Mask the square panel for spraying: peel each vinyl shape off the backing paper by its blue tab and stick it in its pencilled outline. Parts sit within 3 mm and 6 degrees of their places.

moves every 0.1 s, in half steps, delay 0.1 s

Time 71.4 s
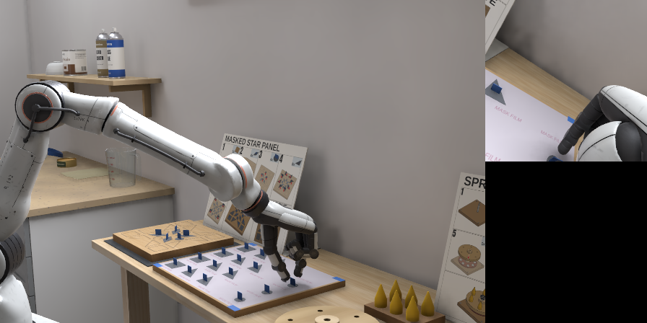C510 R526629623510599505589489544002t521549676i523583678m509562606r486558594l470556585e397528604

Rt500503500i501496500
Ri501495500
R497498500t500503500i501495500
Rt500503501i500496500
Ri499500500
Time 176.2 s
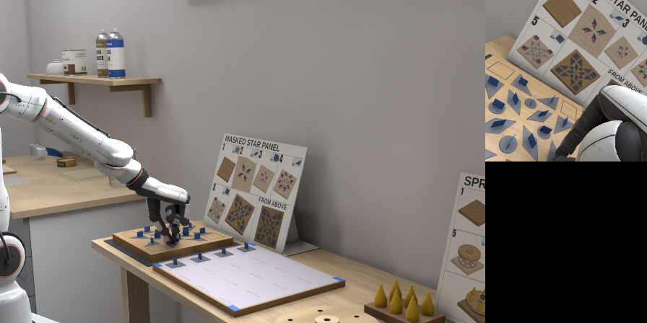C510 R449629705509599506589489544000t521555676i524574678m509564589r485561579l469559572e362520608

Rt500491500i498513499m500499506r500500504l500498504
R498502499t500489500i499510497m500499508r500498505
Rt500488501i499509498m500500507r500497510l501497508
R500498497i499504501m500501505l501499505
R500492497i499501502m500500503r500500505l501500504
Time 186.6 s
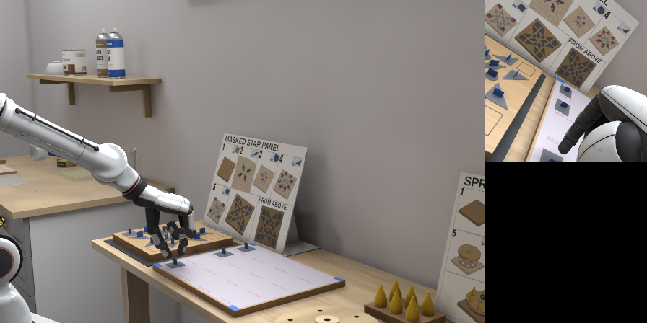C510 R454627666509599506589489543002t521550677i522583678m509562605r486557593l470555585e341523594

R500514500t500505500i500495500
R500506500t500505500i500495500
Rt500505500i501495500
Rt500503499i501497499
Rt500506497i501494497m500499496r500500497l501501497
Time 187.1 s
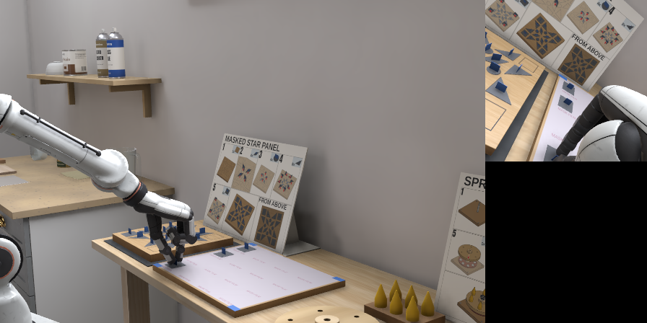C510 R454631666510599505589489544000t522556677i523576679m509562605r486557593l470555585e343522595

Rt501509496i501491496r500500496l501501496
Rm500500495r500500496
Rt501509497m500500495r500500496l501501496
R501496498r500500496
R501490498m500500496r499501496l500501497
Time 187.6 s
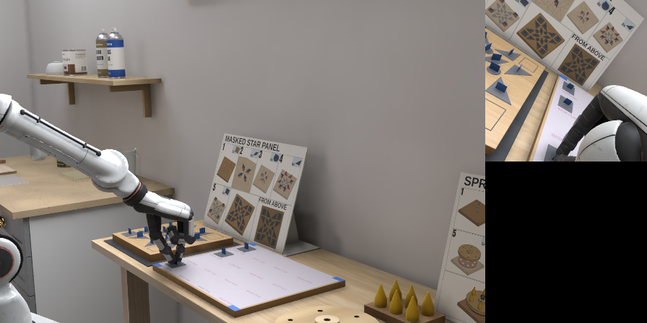C510 R454631666510599505589489544000t522557676i523575678m509562599r486557588l470557580e343522595

R500482500500502500500m500500496r499501496l500501497
R496470505500508500500
R494460510499514502500m500500496r500501496l500501497
R490460518499518502500
R486468525500520500500m500501497r500502497l500501497
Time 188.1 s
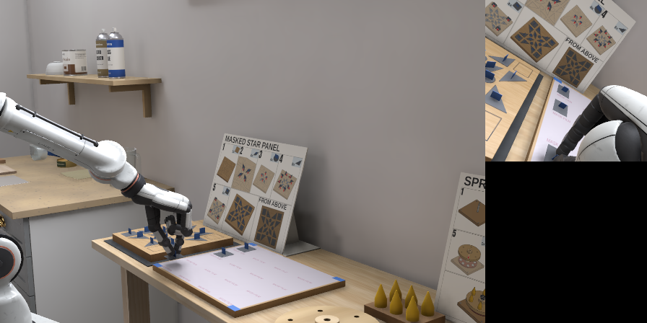C510 R453624667510599505592489539000t521558676i523575678m509562593r486558582l469558575e341523592

R484482531500522500500
R483494535500524500500m500502498r499502499
R483500535499532502500
R483500535499540502500
R483500535500546500500
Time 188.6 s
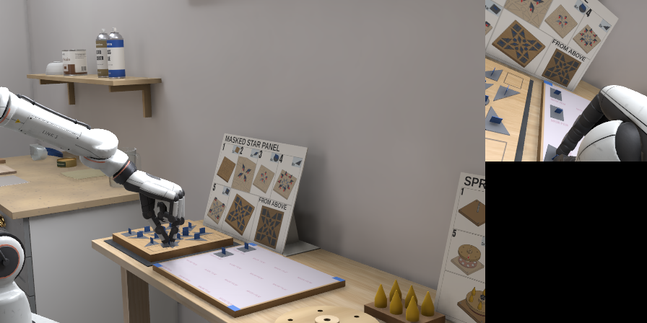C510 R450620674511599503597489520000t521558676i523575678m509564590r486561580l469560572e347522591

R481500534500550500500
R481502534500554503500
R483502535500556503500
R483504535499558502500
R481504534497560503500
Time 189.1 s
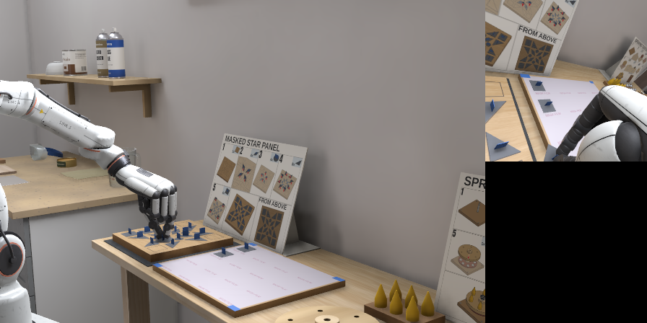C510 R445620683511599498596489473000t521558676i523575678m509564590r485561580l469560572e360520606

R483508533499560504500
R483514533500560503500
R485516529500558503500
R488516524499556504500
R493512515499544504500
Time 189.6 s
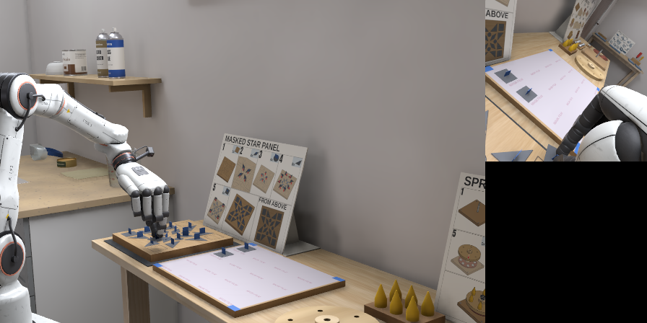C510 R440621693509599492563488423000t521558676i523575678m509564590r485561580l469560572e371524631

R496510507500526503500
R497504500500512503500
R498500499
hold
R500500497502500501500
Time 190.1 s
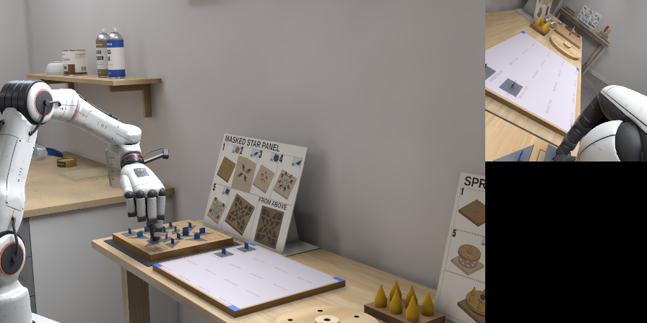C510 R438623696505599490543488411000t521558676i523575678m509564590r485561580l469560572e376528641

hold
hold
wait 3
R501498496
hold
hold
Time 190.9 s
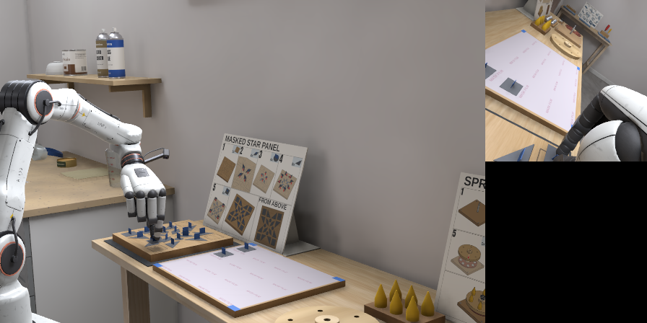C510 R438624696505599490543489411000t521558676i523575678m509564590r485561580l469560572e376528640

hold
R503508500502500501500
R506518502502498504500
R504522501503498505500
R502516501
R501510498502500501500
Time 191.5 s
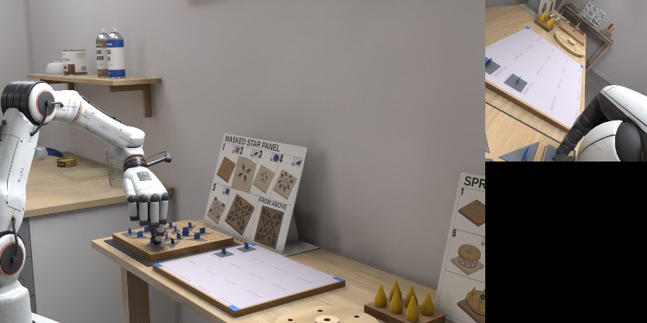C510 R439627696502600491544491411000t521558676i523575678m509564590r485561580l469560572e377529641

R500508500t502508497
R500506497
R500504497
hold
hold
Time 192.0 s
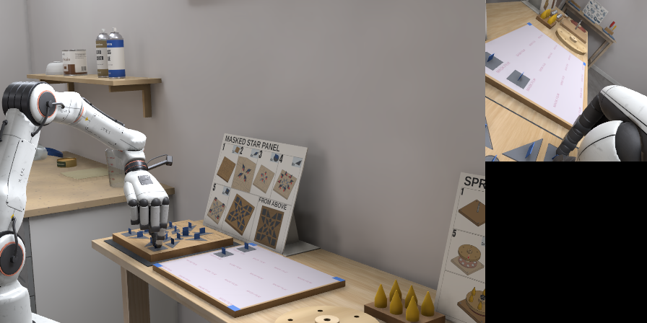C510 R439629696502600492544492411000t522557676i523575678m509564590r485561580l469560572e377529642

R500504497
R500506497
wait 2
Rt501506499i501494498
R500506497t500502499i500498499
Rt500499500i500501500
R500502497i500501500
R500502497t500498500i500502500
Rt500497500i500502500
Rt500493500i499507500m500499502r500499502l500499502
Rt500491501m500501505r500498506l500500504
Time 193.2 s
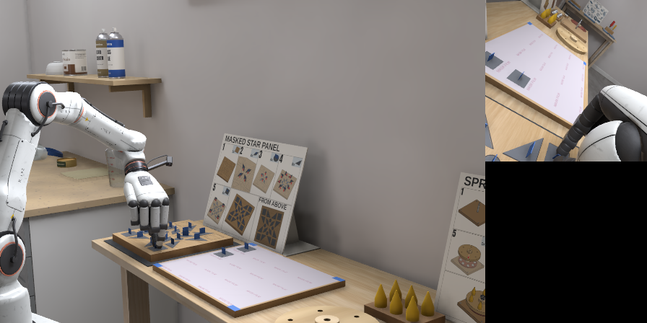C510 R439630696502600492544492411000t522557675i523577678m509564590r485561580l469560572e377529642

R498498499t500489502m500499507r500498505l500499505
R498496499t500489502m500498511r500498509l502497508
R498492499t500491502i500501500l502497505
R501484498500496500500t500497501m499498505r500499506l501499503
R505470497500482500500t500503500m499500503l500500503
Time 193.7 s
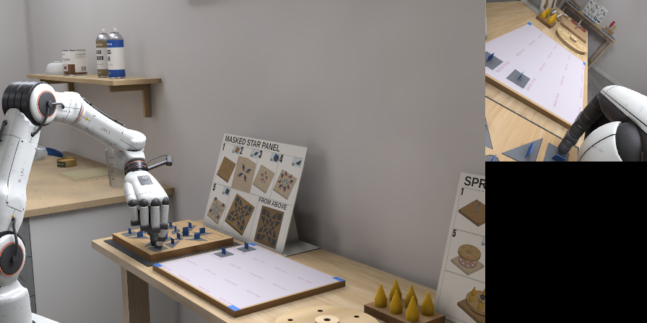C510 R439629696502600492544492411006t522545676i523584678m509562600r486557589l469556580e377529642

R510460495498464499500t500505500r500500502
R518462492500452497500t500504500
R530472489501444498500m500500501r500500501
R540484487501442498500
R544492485500440497500l501499500
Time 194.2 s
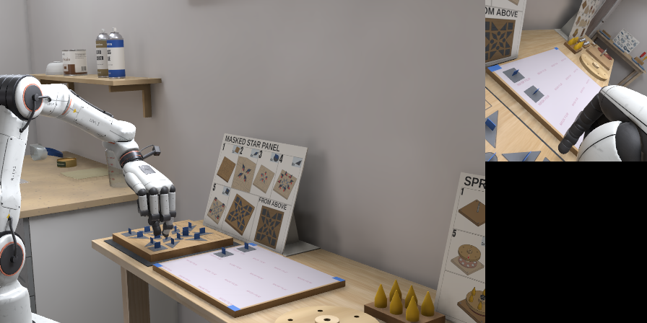C510 R443621695505600493572492431004t522548677i523584678m509562605r486557593l469556584e372524631

R544498485501442496500
R544498485503444497500
R546498487503446497500
R547498485503448497500
R547500485503450497500
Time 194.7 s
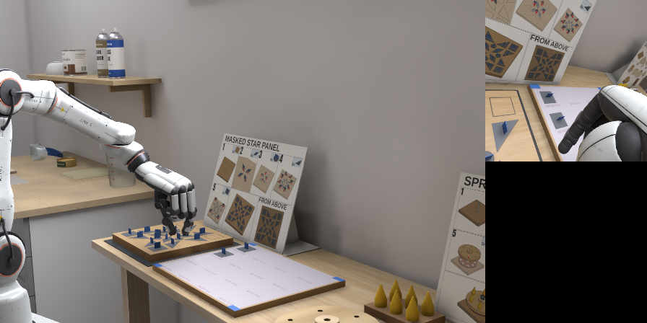C510 R454620693508600496596491473004t522548677i523584678m509562605r486557594l470555584e366521615

R547500485503454497500
R547498485504458498500
R546498487504462498500
R547500485503470497500
R549502486503476497500
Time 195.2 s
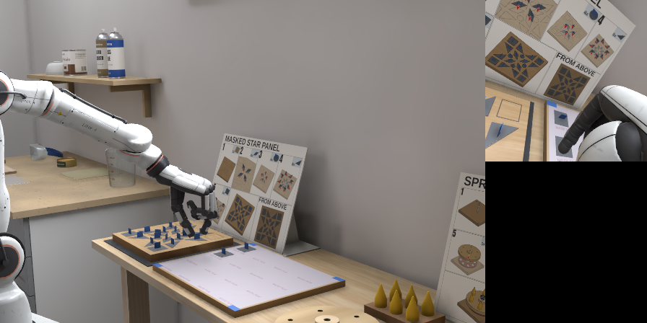C510 R468620690509600502598491520004t522548677i523584678m509562605r486557594l470555584e363520609

R549510486501480498500
R546518487503484500500
R542522488503486500500
R535522490503486497500
R525518492503490497500
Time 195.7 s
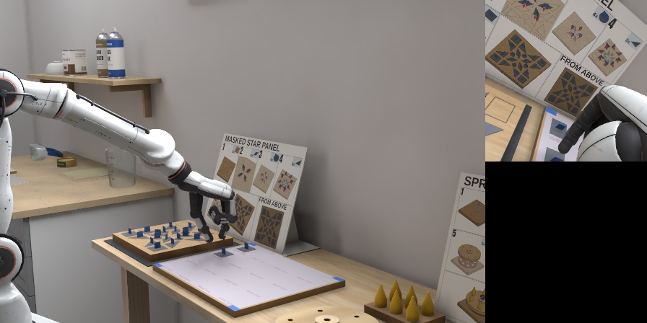C510 R481624687508600504592491538004t522548677i523584678m509562605r486557594l470555584e369521612

R517510493501494498500
hold
hold
R498500499
hold
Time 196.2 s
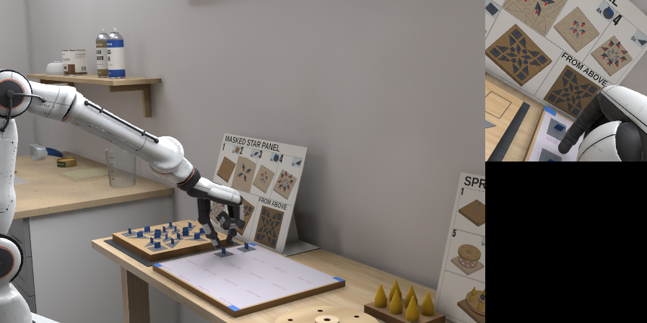C510 R485627686509599505590490543004t522548677i523584678m509562605r486557594l470555584e372521613

Rt500504499i500499500
R497510500t500506499i500497500
R496520502501498498500
R499520502t500504500i500496500
R500512500i500496500
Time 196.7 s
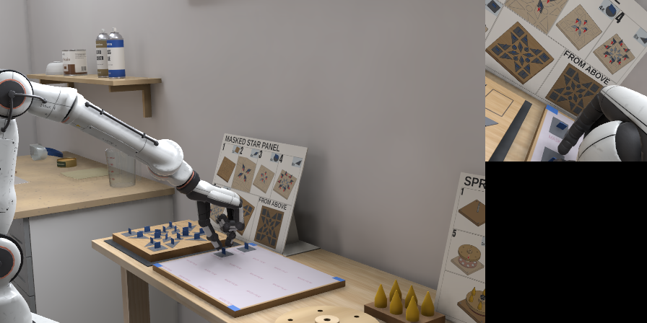C510 R484628686509599506589489543000t522552676i523582678m509562605r486557594l470555584e373521614

Rt499503500i500496500
R498500499t499503500i500496500
Rt500504500i501496500
Rt500500499i500499500
Rt500503498i500497498m500500499r500500499l500501499
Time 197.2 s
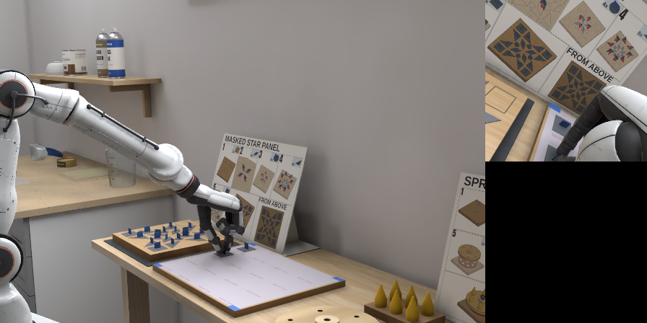C510 R484631686510599506589489544000t521556677i523577678m509562605r486557594l470555584e374521614

Rt501507497i501493497m500500495r500500496l501501497
Rt501509498i501492497r500500496l501501496
R498494499t501508498m500500495r500500496l501501496
R498488499m500500496r500500496l501501496
R499480502m500500496r500501496
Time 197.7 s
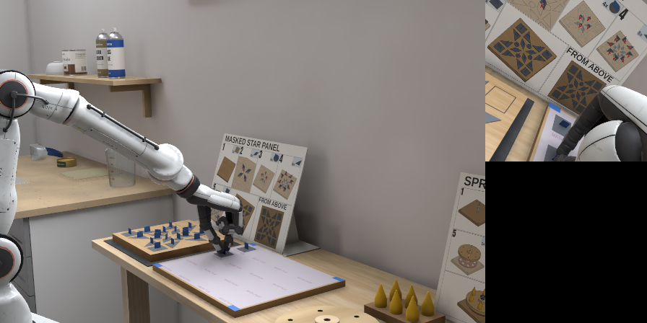C510 R484631686510599506589489544000t521558676i523576678m509562600r486557589l470557580e374521614

R497468513m500500496r500501496l500501497
R492458528m500500496r500501496l500500497
R487460555m500500496r500501496l500501497
R482470579499500502500m500500496r500501496l500501497
R479490592m500501496
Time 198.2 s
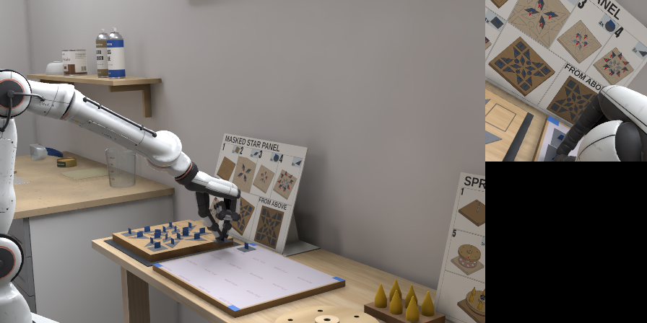C510 R483622693510599506589488544000t521558676i523575678m509562593r486558583l470558575e372521614

R477504597r499502498l500501498
R479512585
R483510572
R487508549m500501499r500502499
R491504529503500500500
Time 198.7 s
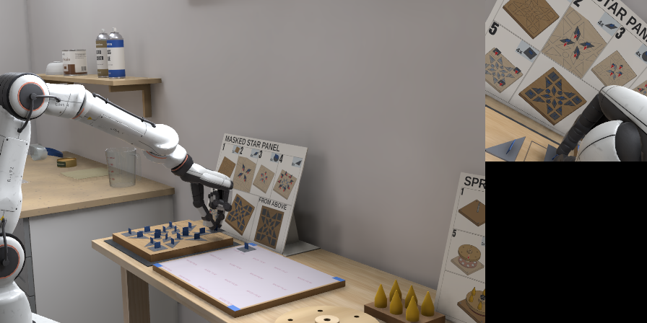C510 R478623717509599505589490544000t521558676i523575678m509563590r486560580l469559572e378524624

R497500510
hold
hold
hold
R497508497500500500500
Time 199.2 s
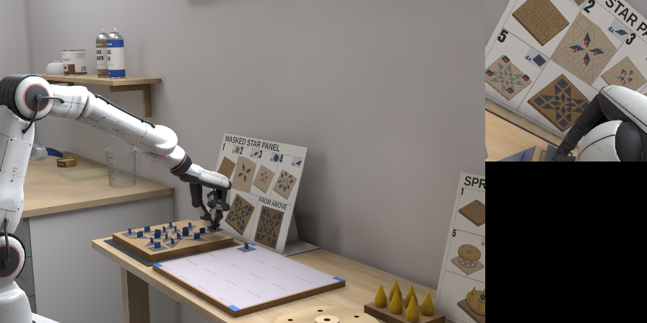C510 R477624721509599506589489544000t521558676i523575678m509565589r486561579l469559572e379524627

R497518497499500502500
R497522497
R500516497
R500512497
R500508497
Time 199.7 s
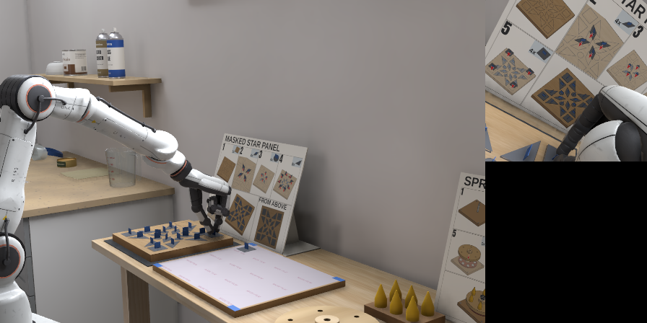C510 R476628721508600505589490544000t521558676i523575678m509565589r486561579l469559572e380525628

R498506499
R497506497
hold
hold
Rt501505498i501494498
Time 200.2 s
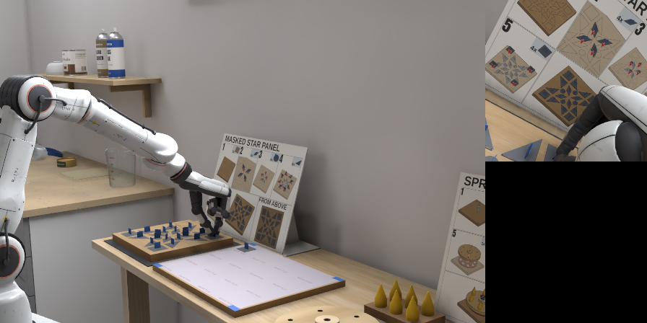C510 R476629721509599505589490544000t521558676i523576678m509565589r486561579l469559572e380525628

R500506497t500502499i500498499
Rt500499500i500501500
R498502499t500499500i500501500
Rt500498500i500502500
Rt500497500i499502500
R500498497t500494501i499506500m500499502r500499502l500499502
R500496497t500492501m500501505
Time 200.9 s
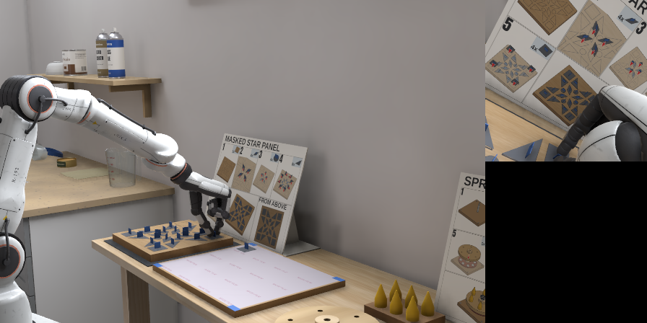C510 R476630721508600505589490544000t521557675i523578677m509565589r486561579l469559572e381525628

R498490499t500491501m500499507r500497508l501497507
R500484497t500492501i499503501m500498511r500498505l501498504
R504470493t501498501r500496506l501498507
R510462485t500501500m500500503r500497505l501499506
R523464473t500503500m500500503
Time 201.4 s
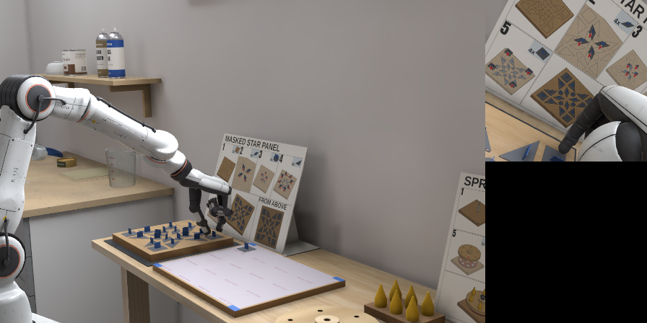C510 R477626720508600505589490544006t521546677i522585678m509562602r486557587l469556579e380525627

R538472459r500500503
R547486448r500501502l500500501
R552498442m500500502
R554508441r500501502
R552516442501500498500r500501501
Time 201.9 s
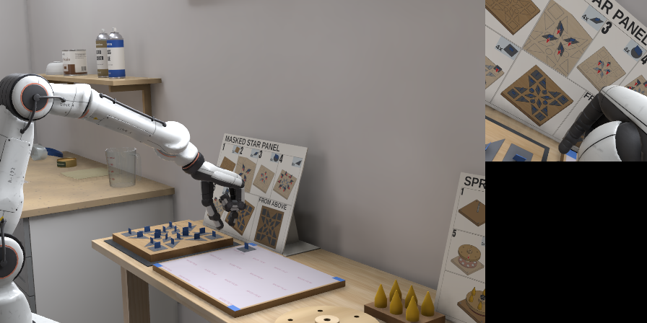C510 R487621709508600505589490544003t521549677i522585678m509562605r486556593l469555584e381524623

R546522450
R538522456
R525514471
R513508482
R505504491
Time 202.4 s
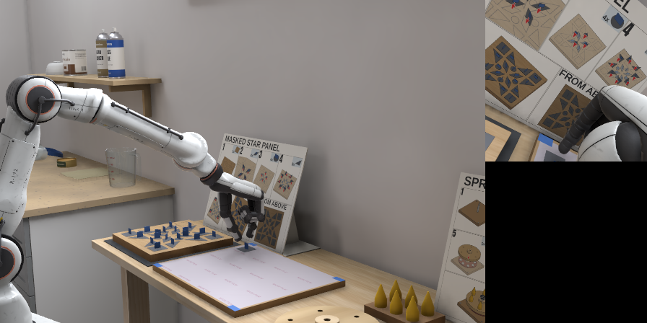C510 R499626697508599506589490544003t521549677i522585678m509562606r486557593l469555584e386525622

R501500496
hold
hold
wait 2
R497498500
hold
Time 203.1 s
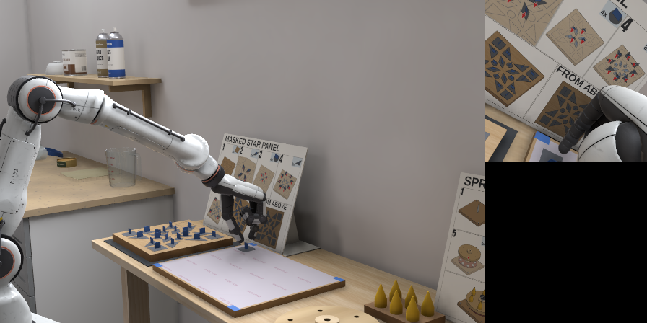C510 R500627696509599506589490544003t521549677i522585678m509562606r486557593l469555584e386525622

R497498500
hold
hold
hold
R498508499500500497500t500506500i501494500
R498518499
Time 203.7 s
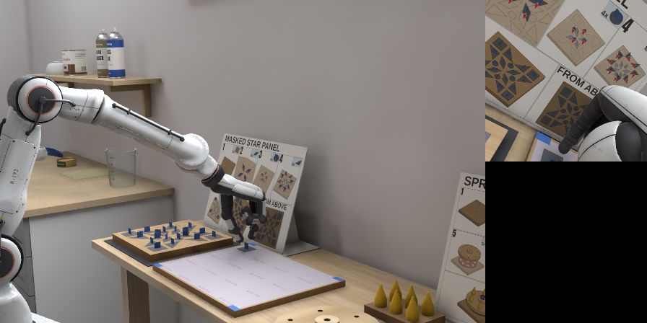C510 R499627696509599506589489544003t521549677i522584679m509562606r486557593l469555584e386525622

R498520499t500506500i501493500
R501510498t500505500i501494500
R500504497t500505500i501495500
Rt500503499i500495499m500500499
Rt501506497i501493497m500500497r500501498l501500498
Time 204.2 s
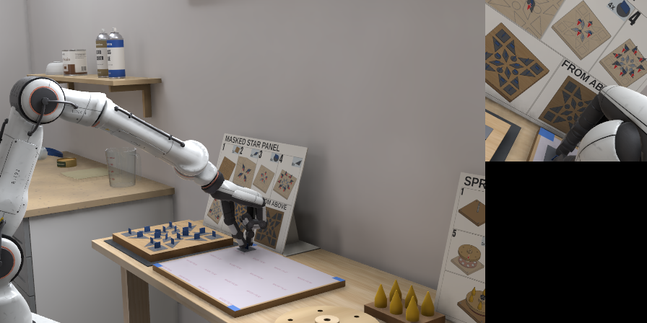C510 R500631696510599506589489544000t521557677i524576679m509562606r486557593l469555584e387526623

Rt501509496i502489495m500499495r500500496l501501496
Rt501510496i502490496m500500495r500500496
Rm500500495r500500496l501501496
R498496499m500500496r500500496l501501497
R498494499m500500496r499500496l501501497
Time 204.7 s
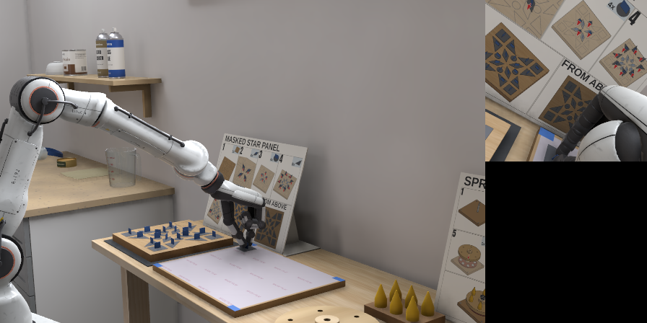C510 R500631696510599506589489544000t522558676i524575678m509562598r486557588l470557579e387526623

R498488499m500500496r499501496l500501497
R497482500500498500500m500500496r500501496l500501497
R495468506500494500500m500500496r500501496l500501497
R490458512500488500500m500501496r500501497l500501497
R479460524500486500500
